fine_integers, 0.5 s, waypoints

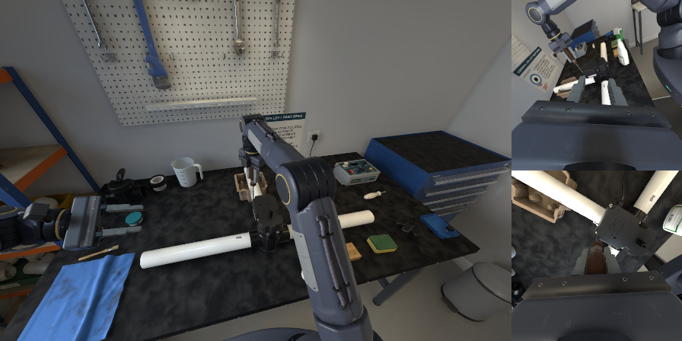R 602 -134 286, 1 0 -100, -85 -52 0, 27. L 404 210 374, 14 -94 -30, -88 3 -48, 42. Base. Camera 58 -18 744, 78 -18 -61, -23 -97 0
60191,-13374,28553,-27424,15315,-92,2739,40395,21015,37414,12196,-18140,14471,4218,0,0,0

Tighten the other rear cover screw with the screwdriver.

60220,-13381,28583,-31326,449,-49,0,40411,20982,37402,12214,-18144,14474,4218,-1,3,0
